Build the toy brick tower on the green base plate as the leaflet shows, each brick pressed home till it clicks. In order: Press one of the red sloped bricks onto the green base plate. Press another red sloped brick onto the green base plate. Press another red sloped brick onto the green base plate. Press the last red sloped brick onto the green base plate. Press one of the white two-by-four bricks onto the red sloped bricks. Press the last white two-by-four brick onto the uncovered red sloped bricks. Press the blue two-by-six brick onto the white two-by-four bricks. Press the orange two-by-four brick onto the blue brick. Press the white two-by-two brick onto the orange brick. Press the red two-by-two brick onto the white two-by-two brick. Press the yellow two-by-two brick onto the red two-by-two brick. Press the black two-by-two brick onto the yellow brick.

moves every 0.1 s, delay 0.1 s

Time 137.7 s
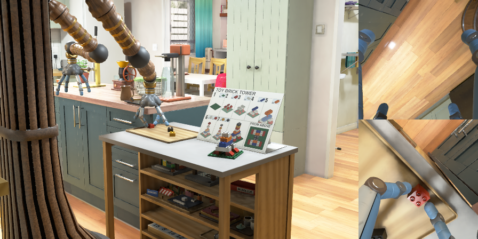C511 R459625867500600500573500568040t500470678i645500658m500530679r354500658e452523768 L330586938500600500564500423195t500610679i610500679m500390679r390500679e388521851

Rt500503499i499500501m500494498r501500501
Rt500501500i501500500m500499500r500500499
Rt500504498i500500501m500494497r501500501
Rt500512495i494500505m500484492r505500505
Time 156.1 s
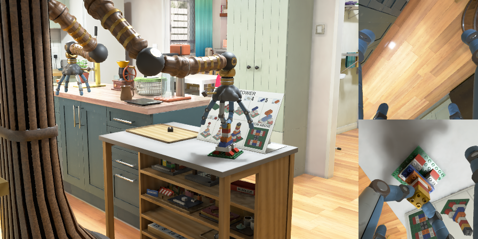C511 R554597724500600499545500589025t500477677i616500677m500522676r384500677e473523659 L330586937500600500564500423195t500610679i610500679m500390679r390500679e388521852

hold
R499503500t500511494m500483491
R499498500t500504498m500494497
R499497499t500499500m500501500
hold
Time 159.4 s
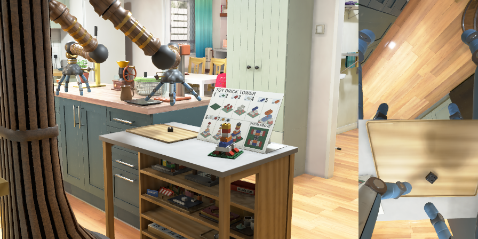C511 R490591835500600499507501600041t500470679i644500659m500531679r354500657e481521733 L330586938500600500564500423195t500610679i610500679m500390679r390500679e388521851

R494552517502495500500
R498549507502495499500
R500537501502496499500
R501522498
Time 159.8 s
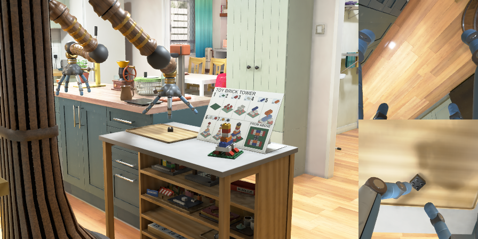C511 R487612842500600499499501600041t500470679i644500659m500531679r354500657e475523740 L330586938500600500564500423195t500610679i610500679m500390679r390500679e388521851

R501510498
R501503498
hold
hold
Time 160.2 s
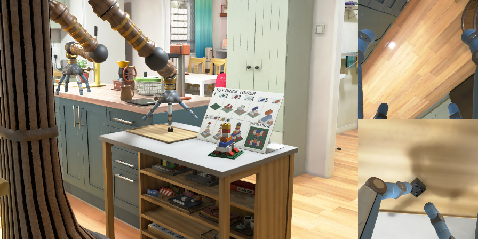C511 R488617842500600500498500600041t500470679i644500659m500531679r354500657e474524740 L330586938500600500564500423195t500610679i610500679m500390679r390500679e388521851

hold
hold
R500499497
R501499497
hold
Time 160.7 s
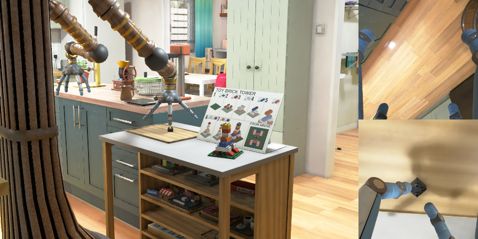C511 R488617842500600500498500600041t500470679i644500659m500531679r354500657e474524740 L330586938500600500564500423195t500610679i610500679m500390679r390500679e388521852

R500499498
hold
hold
R500505498500499500500
R501511498
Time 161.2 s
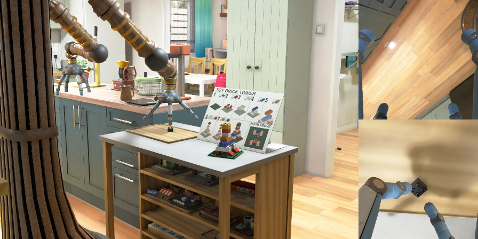C511 R488618842500600500498500600041t500470679i644500659m500531679r354500657e474525740 L330586938500600500564500423195t500610679i610500679m500390679r390500679e388521852

R500515498
R500515499
R500512498
R500508498
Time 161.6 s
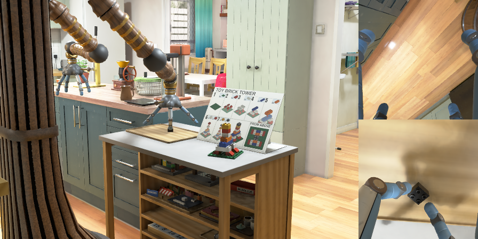C511 R488625841500600500497500600041t500470679i644500659m500531679r354500657e472525742 L330586938500600500564500423195t500610679i610500679m500390679r390500679e388521851

hold
hold
hold
Rt500505500m500495500
Rt500510500m500490500
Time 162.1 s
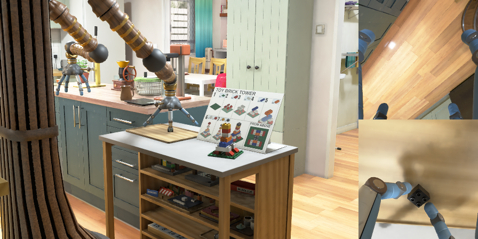C511 R488625841500600500497500600040t500470679i644500659m500530679r354500657e472526742 L330586938500600500564500423195t500610679i610500679m500390679r390500679e388521851

Rt500504498i501500499m500494497r502500502
Rt500501500m500499500r500500501
Rt500504498m500494497r501500501
Rt500513495i498500501m500484493r504500504
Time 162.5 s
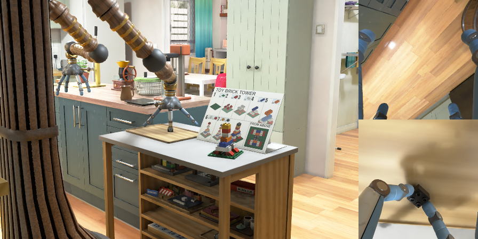C511 R488625841500600500497500600030t500475678i644500660m500525678r354500658e472526742 L330586938500600500564500423195t500610679i610500679m500390679r390500679e388521851

Rt500519491i495500504m500474486r508500507
Rt500518490i492500506m500474485r509500507
Ri493500505r509500507
Ri496500503r508500506
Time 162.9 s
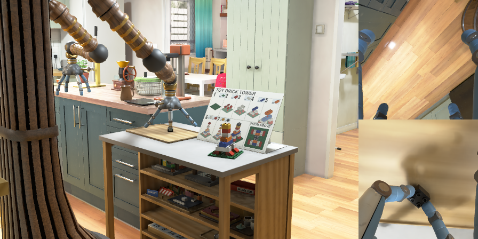C511 R488625841500600500497500600025t500478678i633500668m500523678r363500665e472526742 L330586938500600500564500423195t500610679i610500679m500390679r390500679e388521851

Ri499500501r508500505
Rr507500504
R500496499
R500488499i499500500r506500504e506494502
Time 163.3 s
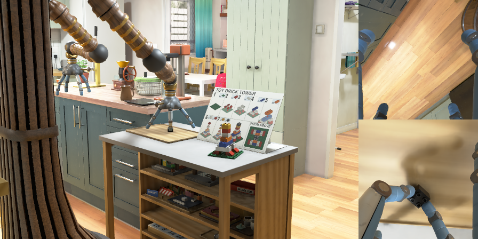C511 R488625841500600500497500600025t500478678i630500671m500523678r373500671e472526742 L330586938500600500564500423195t500610679i610500679m500390679r390500679e388521851

R500474498r507500504
R501458497500501500500
R503447494500502500500i495500503r502500501
R505441490500504501500i493500504r502500501e518488488
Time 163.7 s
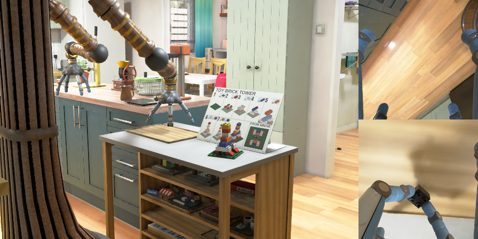C511 R489611841501600500498500600025t500478678i628500671m500523678r379500675e477524737 L330586938500600500564500423195t500610679i610500679m500390679r390500679e388521852

R508440483499505501500
R513443475499505500500
R518453465499505501500
R525465455499506501500i498500501r501500500e513497465
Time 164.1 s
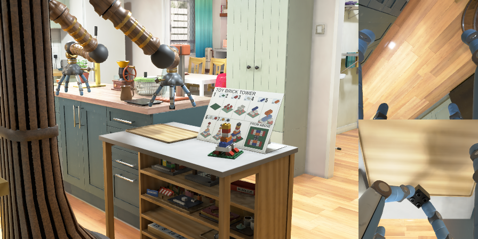C511 R494585831501600501506499600025t500478678i622500675m500523678r380500676e484521726 L330586938500600500564500423195t500610679i610500679m500390679r390500679e388521852

R529478448499506501500e510500459
R531490444499506501500e504504457
R531498443499506501500i498500501r503500501e500506457
R532500443499506500500e498505457
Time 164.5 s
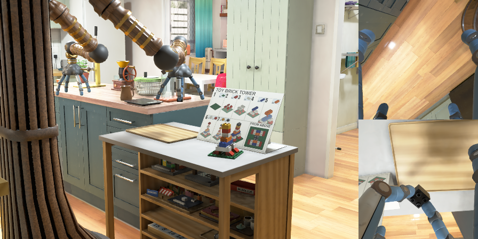C511 R505579811500600501514499599025t500478678i620500676m500523678r381500676e486523706 L330585937500600500564500423195t500610679i610500679m500390679r390500679e388521852

R532500443499506500500e496503459
R531500443499506500500e495501461
R531500443499506500500e495500463
R531499444499505500500e495499465
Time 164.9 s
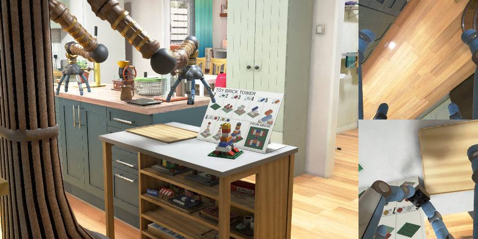C511 R521579783500600501524499597025t500478678i619500676m500523678r384500677e483525686 L330585937500600500564500423195t500610679i610500679m500390679r390500679e388521852

R530500444499505500500e495498467
R530500444499506500500e495496469
R531499444499506500500e495495471
R531499445500506500500e495494473
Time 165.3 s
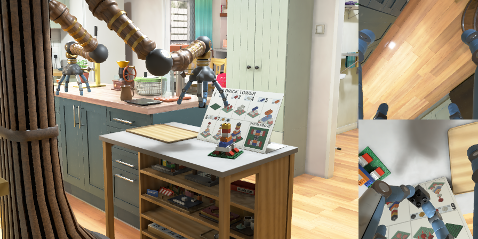C511 R533579762500600500531500595025t500478678i619500676m500523678r384500677e479524671 L330585937500600500564500423195t500610679i610500679m500390679r390500679e388521852

R530500445500506500500e496493475
R530500445499506500500e497492477
R529502447499506500500e498492480
R527505451500505500500e497493483
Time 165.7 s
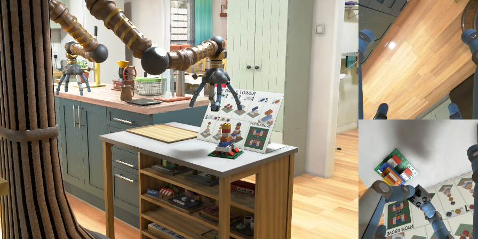C511 R547579737500600500539500592025t500478678i619500676m500523678r384500677e476521660 L330585937500600500564500423195t500610679i610500679m500390679r390500679e388521852

R520508462500504499500e498496489
R511511478499503499500
R503510492499502499500
hold
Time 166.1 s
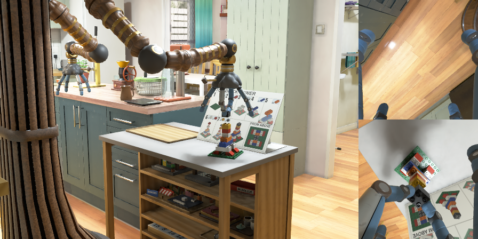C511 R555584724500600501544500590025t500478678i619500676m500523678r384500677e475521656 L330585937500600500564500423195t500610679i610500679m500390679r390500679e388521852

hold
R499498500
hold
R499501500
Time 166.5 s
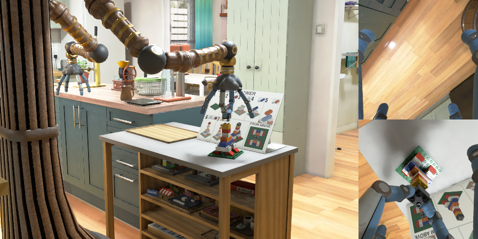C511 R555584723500600500545500589025t500478678i619500676m500523678r384500677e474521656 L330585937500600500564500423195t500610679i610500679m500390679r390500679e388521852

R498506500500498500500
R498509500
R498510500
R498509500
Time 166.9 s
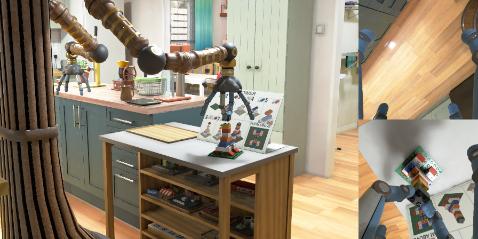C511 R555588723500600500543500590025t500478678i619500676m500523678r384500677e474522657 L330585937500600500564500423195t500610679i610500679m500390679r390500679e388521852

R498506500
R499504500
R499505500
R499505500
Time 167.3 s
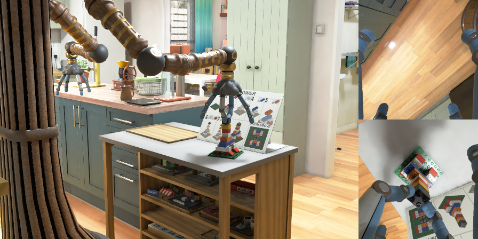C511 R554591724500600500543500590025t500478678i619500676m500523677r384500677e473523657 L330585937500600500564500423195t500610679i610500679m500390679r390500679e388521852

R499507500
R499509500
R499510500
R499509500
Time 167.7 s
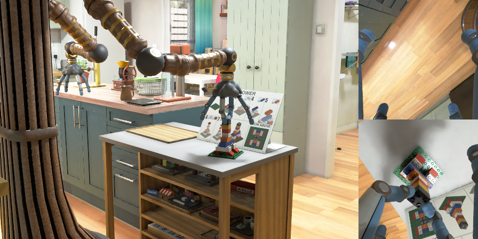C511 R554592724500600500543500590025t500478677i619500676m500523677r384500677e473523658 L330585937500600500564500423195t500610679i610500679m500390679r390500679e388521852

hold
hold
R499503499t500509496m500487494
R499498499t500501500m500499500
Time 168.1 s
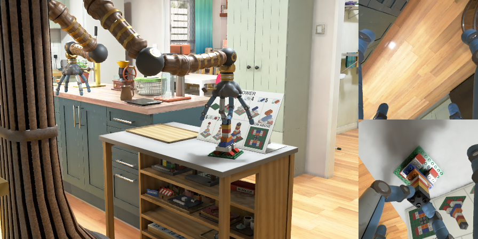C511 R554592724500600500543500590026t500478678i619500676m500523677r384500677e473523658 L330586937500600500564500423195t500610679i610500679m500390679r390500679e388521852

R499497499t500499500m500501500
Rt500499499
Rt500498499m500501499
R498497500t500498499m500502499
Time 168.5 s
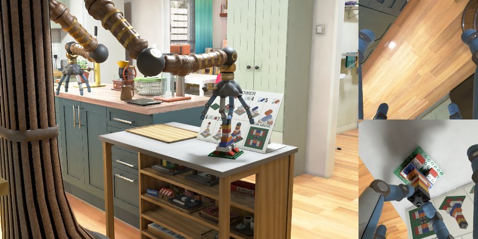C511 R555591724500600500543500590030t500476678i619500676m500525678r384500677e473523658 L330585937500600500564500423195t500610679i610500679m500390679r390500679e388521852

R498496500t500490500i511500494m500510500r488500494
R499495500t500486501i516500490m500514501r481500489
R499490500i516500490r480500488
R499481500i513500490r484500489e507491498
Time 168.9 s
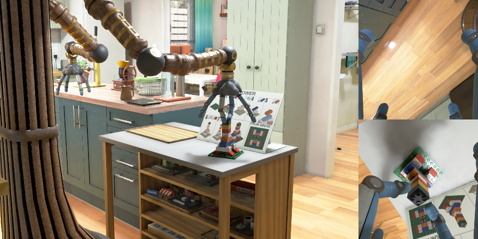C511 R554588724500600500543500590057t500462678i634500667m500538678r366500667e473523657 L330585937500600500564500423195t500610679i610500679m500390679r390500679e388521852

R498466499t500498501i512500490r488500491e510487495
R495453499i510500492r491500493e510486493
R487446497e509482487
R477448495e510469473
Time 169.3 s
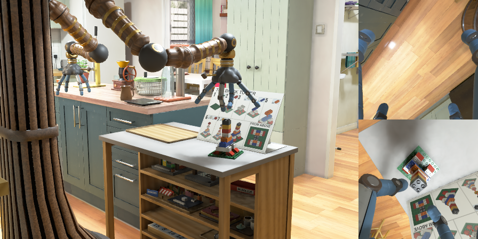C511 R551568723501600500543499590059t500461679i646500658m500540678r354500658e476517652 L330585937500600500564500423195t500610679i610500679m500390679r390500679e388521852

R464468491r499500499e504465462
R456491489e491478464
R466507491e488496481
R483512496
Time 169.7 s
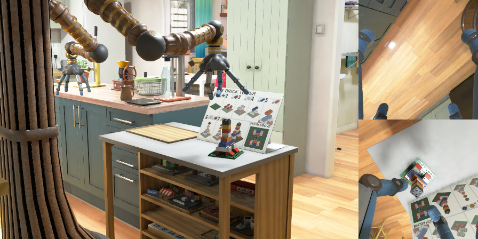C511 R537564719502600500543500590059t500461679i646500658m500540678r354500658e473508638 L330585937500600500564500423195t500610679i610500679m500390679r390500679e388521852

R494510500
hold
hold
hold
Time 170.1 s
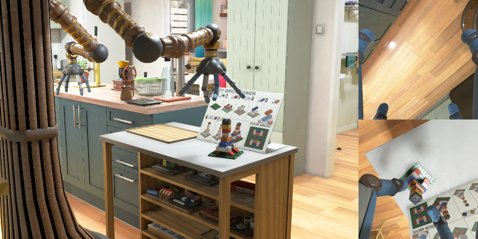C511 R536567720500600500543500590059t500461679i646500658m500540678r354500657e472509638 L330585937500600500564500423195t500610679i610500679m500390679r390500679e388521852

hold
hold
R498499500
R497499501
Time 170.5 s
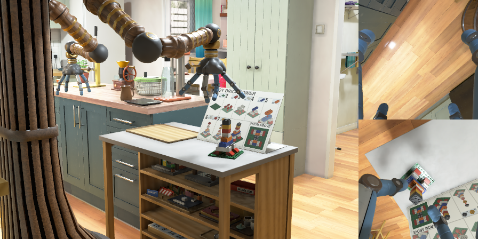C511 R536566719500600500543500590059t500461679i646500658m500540678r354500657e472509638 L330585937500600500564500423195t500610679i610500679m500390679r390500679e388521852

hold
hold
hold
hold
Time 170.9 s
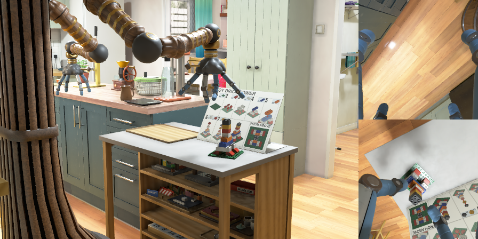C511 R536566720500600500543500590059t500461679i646500658m500540678r354500657e472509638 L330585937500600500564500423195t500610679i610500679m500390679r390500679e388521852

R499499500
hold
hold
hold
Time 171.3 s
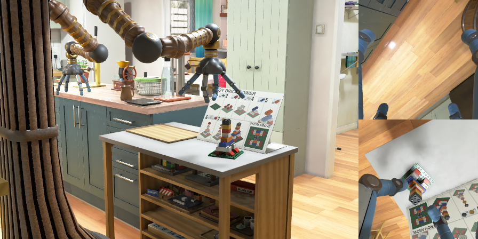C511 R536566720500600500543500590059t500461679i646500658m500540678r354500657e472509638 L330585937500600500564500423195t500610679i610500679m500390679r390500679e388521852

hold
hold
hold
hold
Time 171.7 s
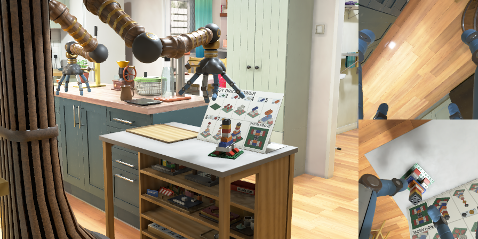C511 R536566720500600500543500590059t500461679i646500658m500540678r354500657e472509638 L330585937500600500564500423195t500610679i610500679m500390679r390500679e388521852

done
